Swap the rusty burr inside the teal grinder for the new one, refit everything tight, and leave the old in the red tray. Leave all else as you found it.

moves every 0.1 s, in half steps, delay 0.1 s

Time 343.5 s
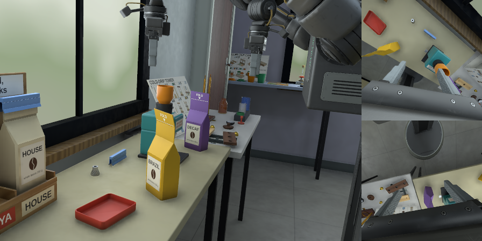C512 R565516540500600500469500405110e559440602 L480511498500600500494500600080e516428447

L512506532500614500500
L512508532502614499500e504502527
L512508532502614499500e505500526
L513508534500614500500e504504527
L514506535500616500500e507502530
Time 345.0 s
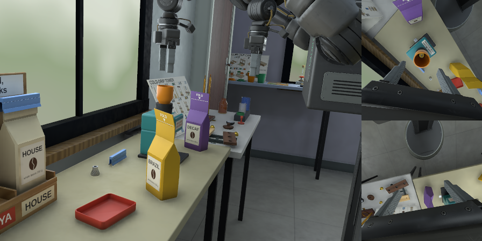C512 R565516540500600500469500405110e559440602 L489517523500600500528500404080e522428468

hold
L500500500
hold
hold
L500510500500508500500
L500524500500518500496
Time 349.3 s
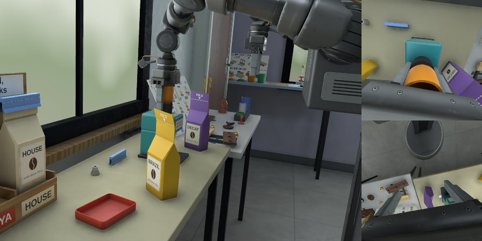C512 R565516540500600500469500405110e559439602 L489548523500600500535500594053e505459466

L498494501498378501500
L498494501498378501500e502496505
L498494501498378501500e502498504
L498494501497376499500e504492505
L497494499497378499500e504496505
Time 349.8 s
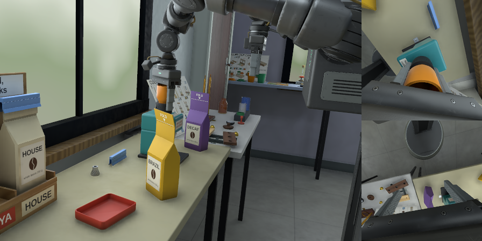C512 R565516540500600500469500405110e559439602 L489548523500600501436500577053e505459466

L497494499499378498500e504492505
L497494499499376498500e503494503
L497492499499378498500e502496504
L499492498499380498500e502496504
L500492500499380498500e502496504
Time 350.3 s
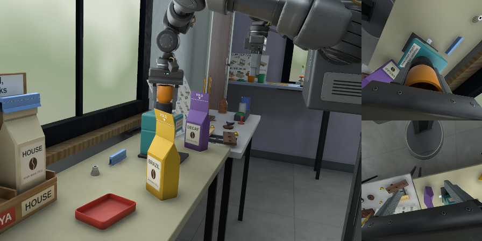C512 R565516540500600500469500405110e559440602 L489547523500600500401500484053e505459466

L500492500499378498500e503494503
L500492500499384498500e500502500
L500492500499424498500
hold
hold
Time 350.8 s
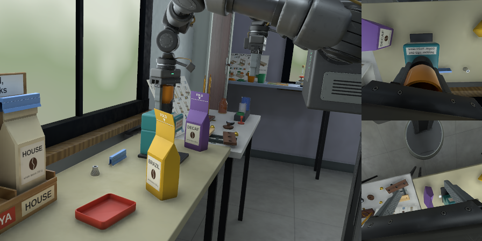C512 R565516540500600500469500405110e559439602 L489547523500600500447500415053e505459466

hold
L502500499500500500500
hold
hold
hold
L500500500500500500500
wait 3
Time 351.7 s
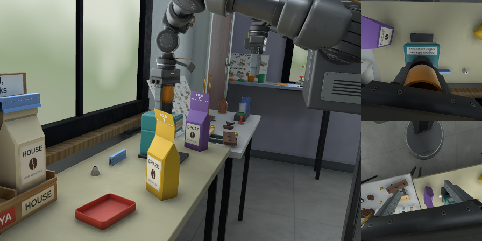C512 R565516540500600500469500405110e559440602 L489547523500600500449500414053e505460467

L500500500500500500511
hold
hold
L502500499500502500500
L502500499500512500500
L500496500499554498500
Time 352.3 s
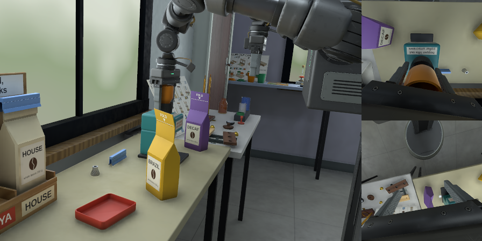C512 R565516540500600500469500405110e559439602 L489547523500600500448500414064e505460466

L500494500499594498500
L500494500500618500500e512468508
L500498500500622500500
L500498500500622500500
L500500500500620500500e515472509
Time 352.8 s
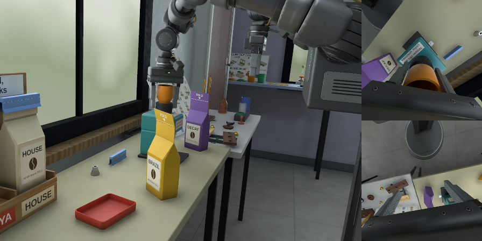C512 R565516540500600500469500405110e559439602 L489547523500600500402500482064e507455468

L500500500502620499500
L502500499500622500500
L502498499500622500500e510484507
L502500499500622500500e503494503
L500500500500620500500e499500498
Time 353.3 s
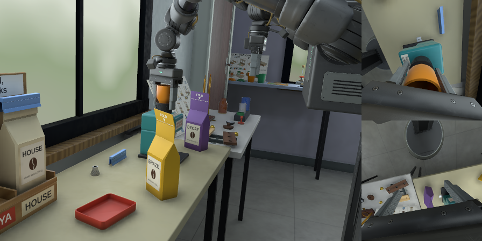C512 R565516540500600500469500405110e559440602 L489547523500600500434500575064e510449470

L497500499500622500500e499500498
L499500498500624500500e499500498
L500500500500624500500e499502498
L500500500500622500500e500500500
L500500500500622500500e500500500
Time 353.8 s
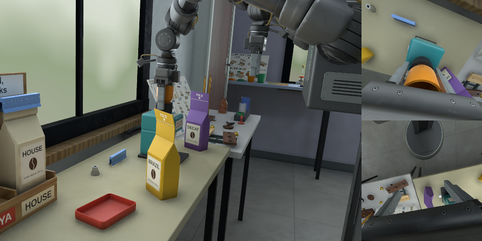C512 R565516540500600500469500405110e559440602 L489547523500600500532500595064e510449470

L500500500502622499500e500498500
L500502500502622499500e500500500
L500500500500622500500e500500500
L500500500500624500500e500500500
L501500502500620500500e500500500
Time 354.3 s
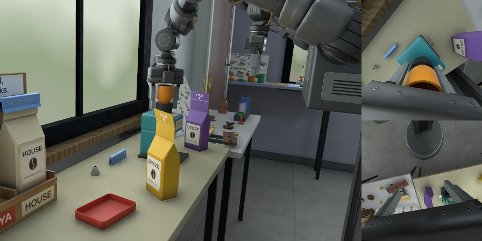C512 R565516540500600500469500405110e559440602 L489547523500600500598500520064e510449470

L500500500500622500500e500502500
L502500499500622500500e500500500
L500500500500624500500e500500500
L500500500500622500500
L500500500500622500500
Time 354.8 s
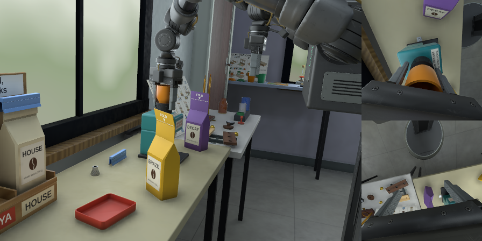C512 R565516540500600500469500405110e559439602 L489547523500600500566500425064e510449470

L502500499500622500500
L502500499500612500500
L500500500499572498500
hold
L500500500500504500500
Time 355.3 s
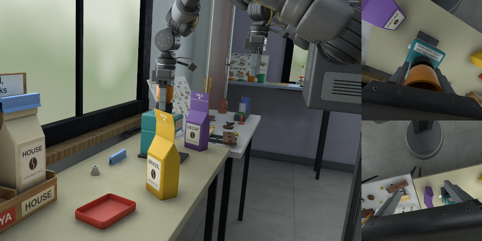C512 R565516540500600500469500405110e559439602 L489547523500600500489500401064e514444473

L500500500500500500460
L500498500500500500460
L500498500500500500460
L502500499500500500460
L500500500500488500490
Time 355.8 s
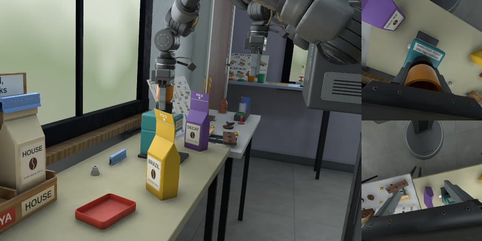C512 R565516540500600500469500405110e559439602 L489547523500600500488500401054e514444473

L500500500500448500490
L500498500500406500490
L501498502500386500500
L501498502500380500500
L501498502500378500500
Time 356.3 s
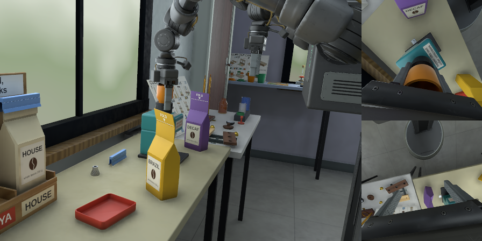C512 R565516540500600500469500405110e559439602 L489547523501600500548500412053e511447471

L501498502500376500500
L501498502500378500500
L499498503498378501500
L499496503498378501500
L499496503498378501500
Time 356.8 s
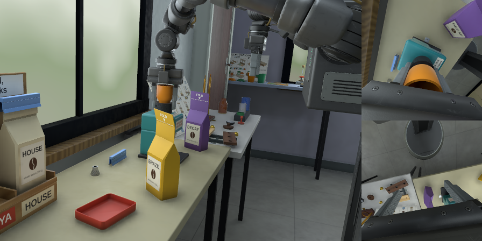C512 R565516540500600500469500405110e559439602 L489547522501600500600499498053e507454467

L499496503498378501500e493520499
L497496503498376501500e499506503
L497496503498376501500e502498505
L497496503498380501500e504496505
L496496502498378501500e504494505
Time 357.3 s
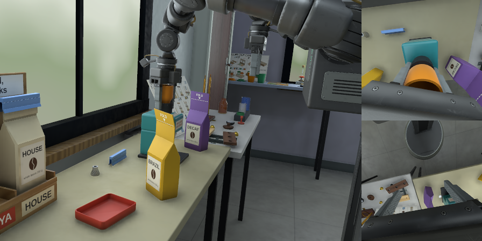C512 R565516540500600500469500405110e559439602 L489547523500600500551500586053e505458466

L496494502498378501500e502498505
L496494502497378499500e503494503
L496494502499376498500e502498504
L496494500499376498500e503492503
L496494500499378498500e502496504
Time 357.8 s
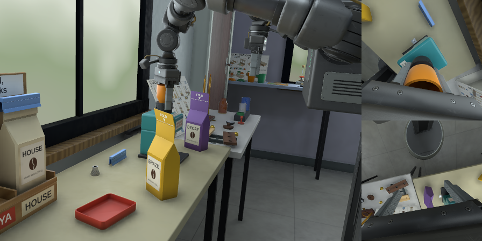C512 R565516540500600500469500405110e559439602 L489547523500600500452500587053e505458466

L497494499499380498500e502498504
L497494499499378498500e502498504
L497492499499376498500e502498504
L497492499499376498500e503492503
L499492498499378498500e503494501
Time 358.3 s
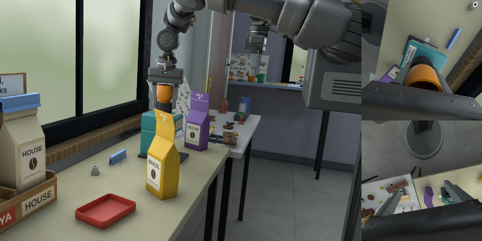C512 R565516540500600500469500405110e559439602 L489547523500600500400500502053e505458466

L499492498499380498500e503494501
L499492498499376498500e497506499
L499492498500388500500e497506499
L500492500500430500500e499502498
L500492500500470500500e502496499
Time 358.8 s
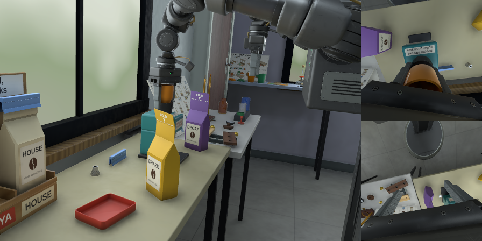C512 R565516540500600500469500405110e559439602 L489547523500600500443500418053e505459467

hold
hold
L502498499500500500500
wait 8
L500500500500500500510
hold
hold
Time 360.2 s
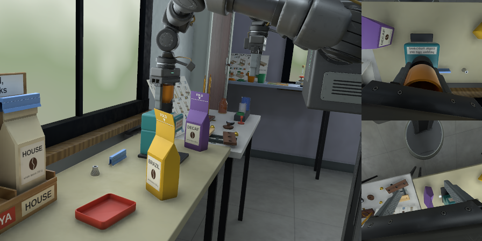C512 R565516540500600500469500405110e559440602 L489547523500600500448500414053e505459467

hold
L500498500500514500500
L502496499500556500500
L502494499502596499500
L502496499499618498500e511472506
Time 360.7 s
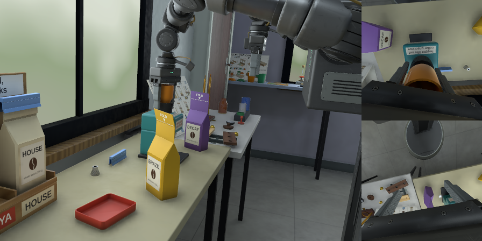C512 R565516540500600500469500405110e559440602 L489546523500600500437500423063e505458467

L500498500500622500500
L500500500500622500500e514472511
L500502500500622500500
L500502500500620500500e517470512
L500502500500620500500
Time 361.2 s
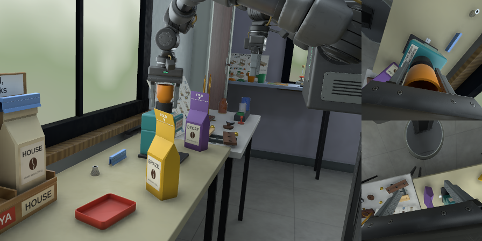C512 R565516540500600500469500405110e559440602 L489546523500600500401500514063e508452468

L500500500500620500500e509486505
L502500499500608500500
L500500500500566500500e498502496
L500500500500526500500
hold
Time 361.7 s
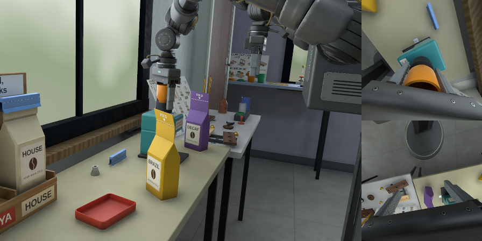C512 R565516540500600500469500405110e559440602 L489546523500600500449500586063e510448470

L499500498500500500460
L500500500500500500460
L500500500500500500460
L498500501500500500490
L498498501500486500490
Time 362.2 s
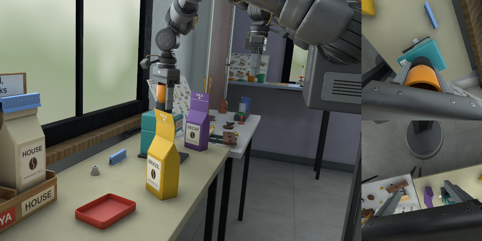C512 R565516540500600500469500405110e559440602 L489547523500600500451500587054e510449470

L500498500500444500490
L498498501500404500500
L499496503500382500500e487524491
L499496503500378500500
L499496503500378500500
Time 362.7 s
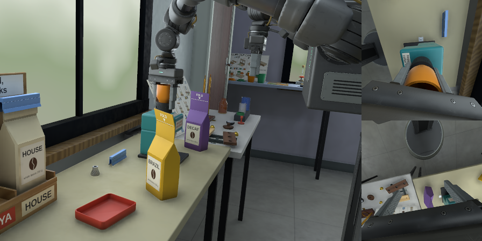C512 R565516540500600500469500405110e559439602 L489547523500600500413501550054e508453468

L499494503500378500500e490522493
L499494503500376500500
L498494501500376500500e497504499
L498492501500378500500
L498492501498392501500
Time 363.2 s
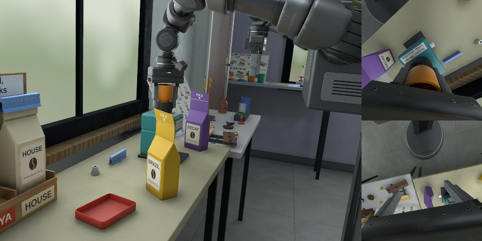C512 R565516540500600500469500405110e559439602 L489547523501600500413501450054e505458466

L498492501498432501500
hold
hold
hold
L500500500500500500500
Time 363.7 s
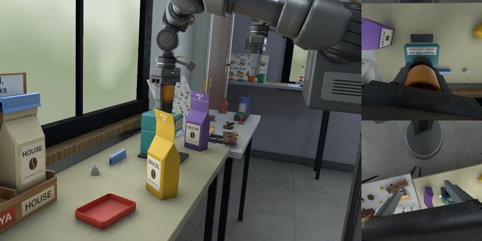C512 R565516540500600500469500405110e559439602 L489547523501600500448500415054e504461466

hold
hold
hold
L500500500500500500510
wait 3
L500498500500508500500
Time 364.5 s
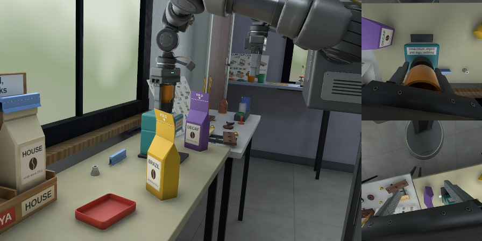C512 R565516540500600500469500405110e559439602 L489547523501600500448501415064e504461466

L500496500500546500500e510472508
L498494501500588500500
L500496500500616500500
L500500500500622500500
L500500500501622502500
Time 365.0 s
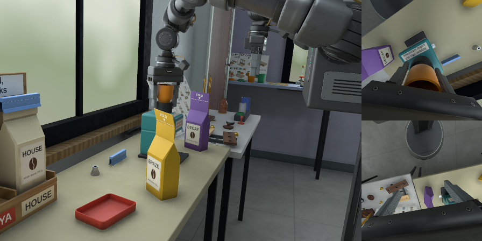C512 R565516540500600500469500405110e559439602 L489546523501600500409501459064e506456467

L500502500500620500500
L500500500500622500500e516472510
L500500500500622500500
L500500500500620500500
L500502500500614500500e503496501
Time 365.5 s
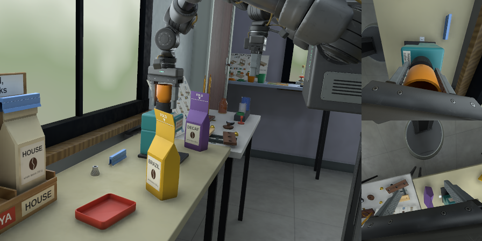C512 R565516540500600500469500405110e559439602 L489546523500600500418500558064e510450469

L499502498500576500500
hold
L499500498500506500500
L500498500500500500460
L500498500500500500460
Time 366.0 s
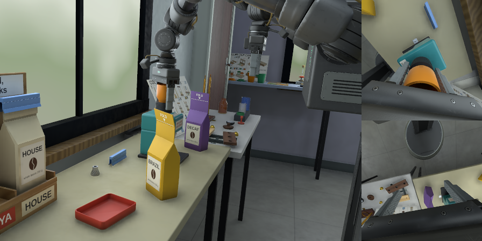C512 R565516540500600500469500405110e559439602 L489547523500600500451501587064e510449470

L500498500500500500460
L501500502500500500490
L501500502500492500490
L501498502501452502490
L501498502501410502500
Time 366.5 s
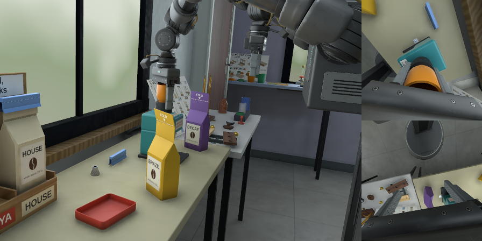C512 R565516540500600500469500405110e559439602 L489547523500600499447501585054e510449470

L501498502500386500500
L499496503501380502500e487524491
L499496503501376502500
L499496503501376502500
L499496503500378500500e491522495
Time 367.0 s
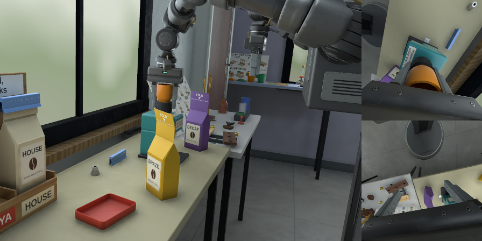C512 R565516540500600500469500405110e559439602 L489546523500600500400500504054e507455467

L499496503500378500500e497506499
L498496501500378500500
L499496503501386502500e495510494
L498500501501424502500
L500500500500468500500
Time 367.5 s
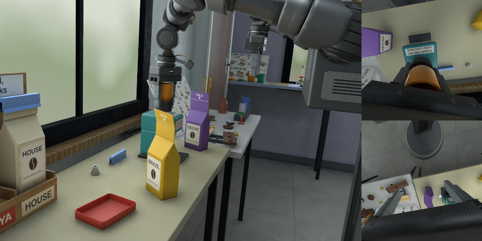C512 R565516540500600500469500405110e559439602 L489545523500600500442500418054e505459466

hold
hold
L498488501
L500474500e509472500
L500456500e515454500
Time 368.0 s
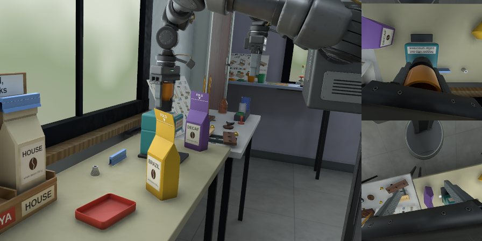C512 R565516540500600500469500405110e559439602 L489544523501600500448500414054e505459466

L503442497500504500500
L512440483500520500500
L525450462500538500500
L538480434500554500500
L549510416500564500500
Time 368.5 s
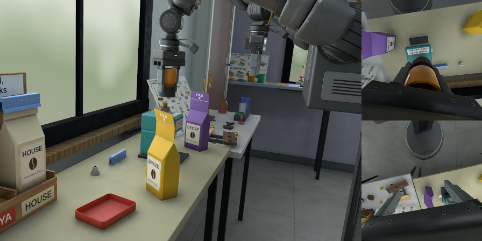C512 R565516541500600500469500405110e559439602 L492532518500600500434500425054e508448462

L554536411499568498500e485496414
L552554417499570498500e485510430
L547568426499570498500e482528440
L542580433499568498500e477548449
L536590440500568500500
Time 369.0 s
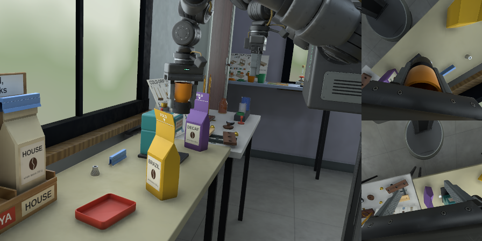C512 R565516540500600500469500405110e559439602 L504544498500600500403500474054e504448443

L531596448500570500500
L524600461500568500500
L520604471500568500500
L513604481500566500500
L508600488500562500500e490568516
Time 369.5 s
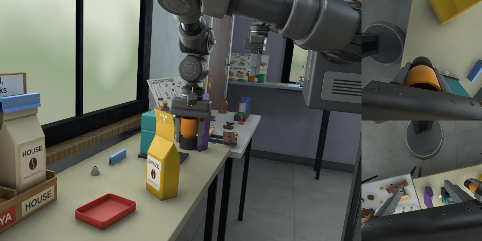C512 R565516540500600500469500405110e559439602 L511569487500600500405500533054e498465437

L502578495500538500500
L502556499501516502500
L503534501
L500522500
hold
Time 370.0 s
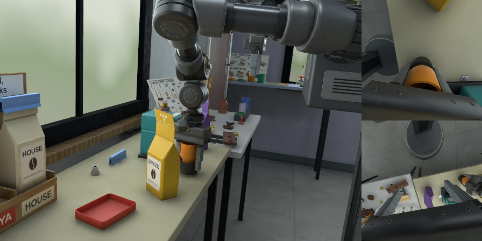C512 R565516540500600500469500405110e559439601 L511585486500600500416500553054e497478440

hold
hold
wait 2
L500502500
L500506500
L500508500
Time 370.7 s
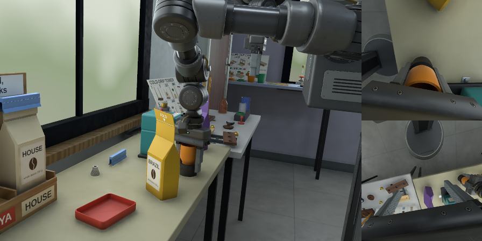C512 R565516540500600500469500405110e559439601 L511586486500600500415500553054e497479440

L500500500
hold
hold
hold
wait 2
L501500502500500500522
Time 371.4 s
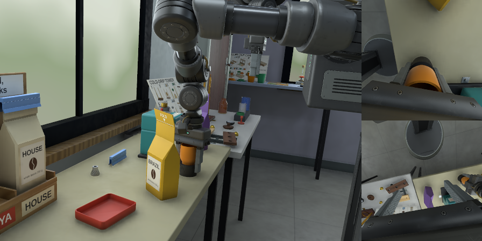C512 R565516540500600500469500405110e559439601 L511586486500600500415500553054e497480440

hold
hold
hold
L502496499
L502486499
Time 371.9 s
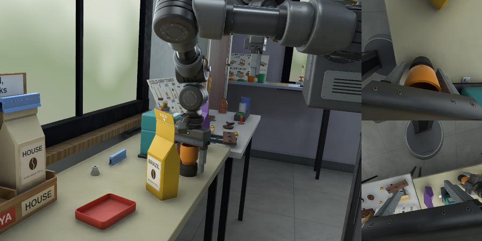C512 R565516540500600500469500405110e559439601 L511586487500600500415500553076e497480440

L499470498
L500446500
L500424500
L500410500
L498406501e514422487
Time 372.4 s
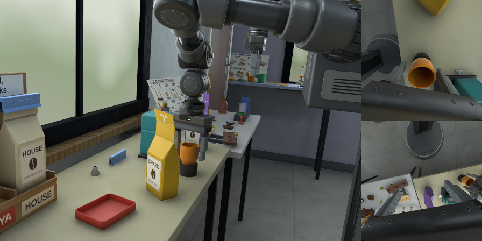C512 R565516540500600500469500405110e559439601 L511574487500600500415500553076e497472438

L493402510499496498500e517422494
L488402521499490498500e520424500
L480408538500488500500e519434513
L470416551500488500500e520444528
L461426564500488500500e518456544
